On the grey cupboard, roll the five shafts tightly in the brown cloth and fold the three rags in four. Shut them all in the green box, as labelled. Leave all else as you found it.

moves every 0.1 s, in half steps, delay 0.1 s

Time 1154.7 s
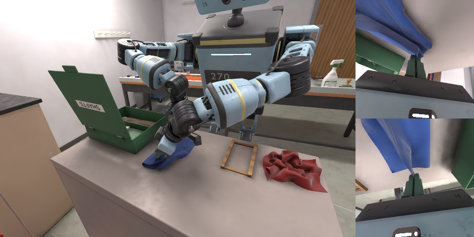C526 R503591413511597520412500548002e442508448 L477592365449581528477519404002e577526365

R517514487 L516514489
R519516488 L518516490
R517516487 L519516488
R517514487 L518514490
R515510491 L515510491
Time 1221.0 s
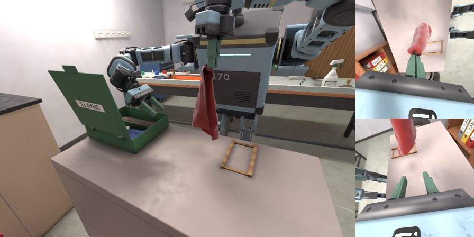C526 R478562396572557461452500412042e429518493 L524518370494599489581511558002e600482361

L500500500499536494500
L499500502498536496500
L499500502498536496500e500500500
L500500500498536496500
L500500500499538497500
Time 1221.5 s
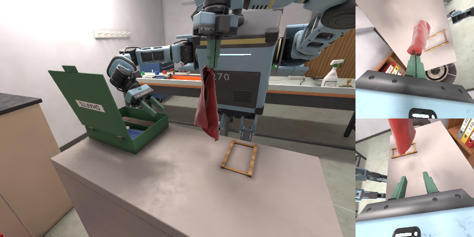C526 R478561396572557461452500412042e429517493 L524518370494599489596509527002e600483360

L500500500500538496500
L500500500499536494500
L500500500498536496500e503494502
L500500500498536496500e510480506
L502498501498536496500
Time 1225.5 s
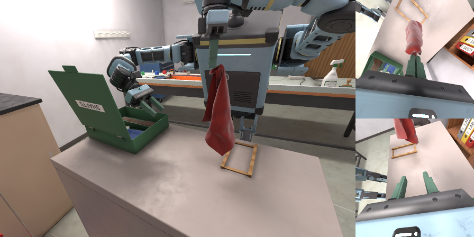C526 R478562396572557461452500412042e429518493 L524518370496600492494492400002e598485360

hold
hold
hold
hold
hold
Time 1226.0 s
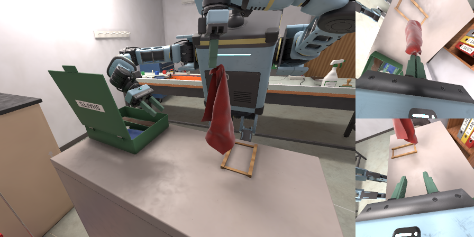C526 R478562396572557461452500412042e429518493 L524518370496600492494492400002e598485360

hold
hold
hold
hold
R519492481500488500497
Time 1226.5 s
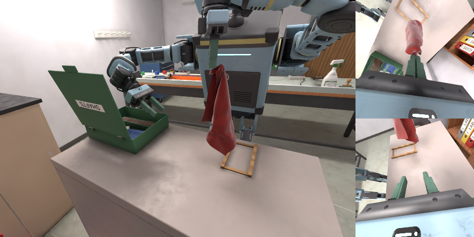C526 R478562396572557461452500412042e429518493 L524518370496600492494492400002e598485360

R536484461499476497500
R543482454499472497497
R542482456498472499494
R541480457498470499500e518494415
R542482456499470497496e525494412
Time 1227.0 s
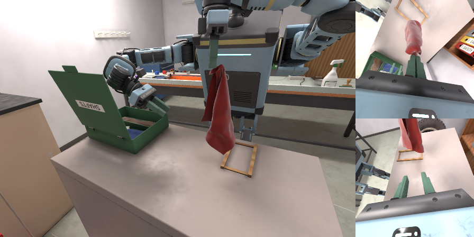C526 R489557385581556480476500403033e432518471 L524518370496600492494492400002e598485360

R543482454499472497500
R546484458499474497497
R555498473500476500500
R564512488500476500497
R570518494499478497500
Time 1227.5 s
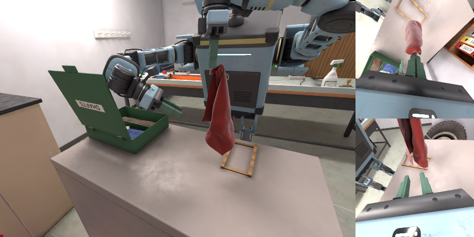C526 R501554376584554499499500400024e439519453 L524518370496600492494492400002e598485360

R565516494499480497500e532536456
R540510497501488498500e522528473
R512504500500496500500
hold
hold
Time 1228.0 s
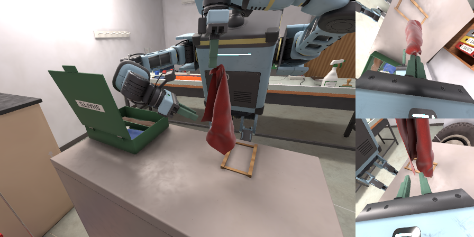C526 R512557375584553510511500401023e445524444 L524518370496600492494492400002e598485360

hold
R501500498
hold
R500500500
hold
hold
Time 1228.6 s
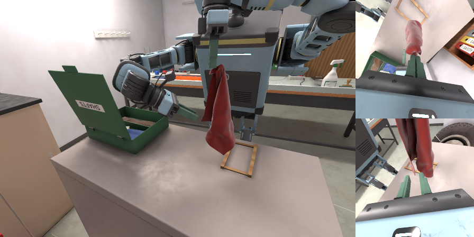C526 R512557375584553509511500401023e445524444 L524518370496600492494492400002e598485360

hold
hold
hold
R511508502
R524516503
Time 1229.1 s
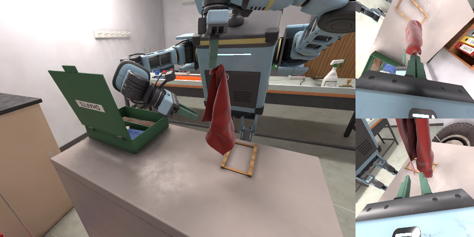C526 R513558375584553509511500401023e445525444 L524518370496600492494492400002e598485360

R528518504
R528516504
R528516504501500498500
R524516503
R515510502
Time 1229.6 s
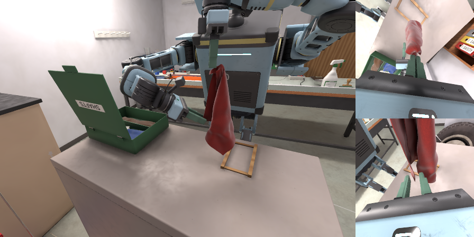C526 R521563376585553510511500401023e447528443 L524518370496600492494492400002e598485360

hold
hold
R498500499500500500494
hold
R500500500
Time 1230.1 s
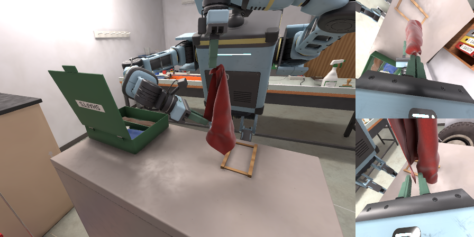C526 R521563376584553510511500401017e447528443 L524518370496600492494492400002e598485360

hold
R500500500500500500494
hold
R500500500500500500496
hold
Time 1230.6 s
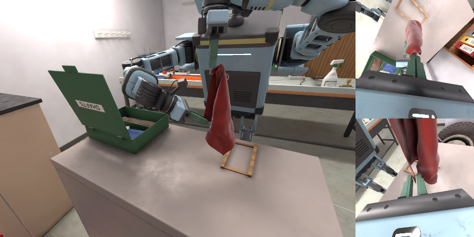C526 R521563376584553510511500401005e447528443 L524518370496600492494492400002e598485360

R500500500500500500495
hold
hold
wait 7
R494500501501502503500 L501500498500494500500
R491498504500502507500 L501500498502486501500
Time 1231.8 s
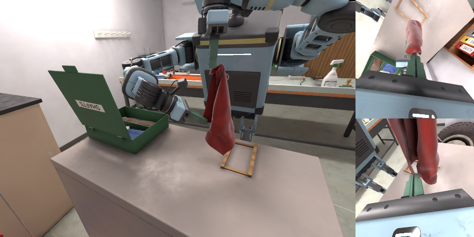C526 R521563376584553510511500401002e447528443 L524518370496600492495492400002e598485360

R488496504500504507500 L500498496501482503500
R486496503500504507500e490480508 L500498496501482503500
R483496504502504508500 L500500496502480501500
R483494504501504510500 L500500496500478500500
R483496504501506510500 L500498496499476502500
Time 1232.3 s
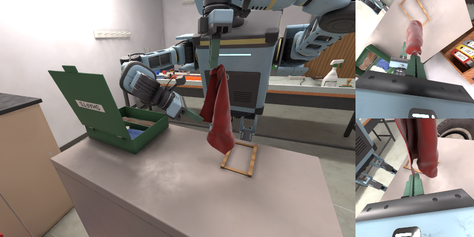C526 R517562377580560507507502400002e444523445 L524518369496600492515493401002e599485360

R482494505501506510500 L500498496501474503500
R481494504502506511500 L502500494502474501500e506492502
R481492504501506513500 L502500494502472501500
R480492506501506513500 L502500494501470503500
R478492505501506513500 L502502494501470503500
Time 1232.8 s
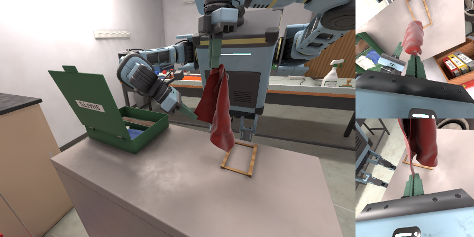C526 R512560379573568503501503400002e442518448 L525518367496600492540495409002e600484360

R478490505501506513500 L502502494501470503500
R478490505501508513500 L500502493501468503500
R478490505503508514500 L499502494501468503500
R478490505502508515500 L500502496502468504500e503492502
R478490505502508515500e495468511 L502504494502466504500
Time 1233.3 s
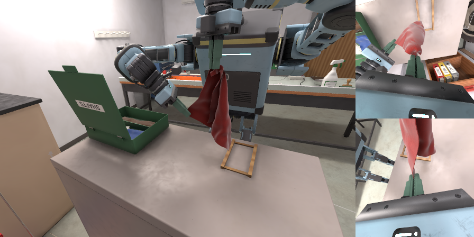C526 R506557380564577499493505400002e440512451 L525518366496600492566497425002e601483360

R476488504500506514500 L502504494502466501500
R476486504500506514500 L499502494502466501500
R478488505503508514500 L499506494501464503500
R476486504503508514500 L499506494501464503500
R476484504502508515500 L499506494502464504500
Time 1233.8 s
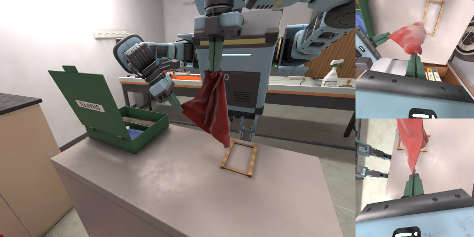C526 R499554381552585496485505401002e439505454 L525520364496600492587500451002e601483360

R476484504502508515500 L499506494502464504500
R478484505502508515500 L499506494501464503500e503494502
R478484505502508515500 L499508494501464503500
R478484505502508515500e502472504 L498508496501464503500
R477484502502508515500e506468506 L498508496502464501500
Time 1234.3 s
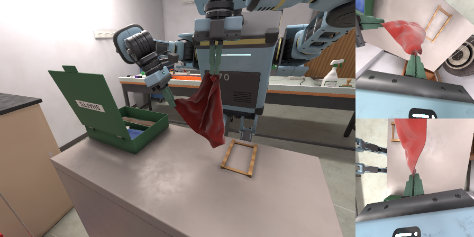C526 R493550383539592494477504403002e440498456 L524522363496600492599503484002e601482360

R480482502502508515500 L496508495503464502500
R481484504502508515500 L496510495502464504500
R480480502502508515500 L497506498501466503500
R482484503502508515500 L497510498501466503500e499496502
R483482501502508515500 L495510497501466503500e499496502
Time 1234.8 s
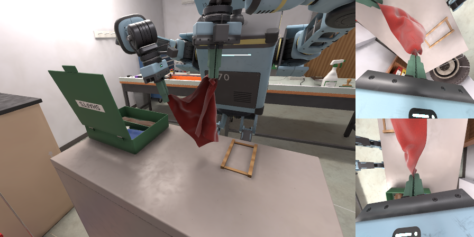C526 R487545383524597493469501405002e441491457 L523524362496600493598505518002e601482360

R483482501503508514500 L495508497501466503500e496496502
R483484501501508513500 L494510498502466504500e496496502
R483484501500506514500 L494510498502468504500e497500501
R483482501500506514500 L494510498502468501500
R486484500501506513500 L494510498502470501500
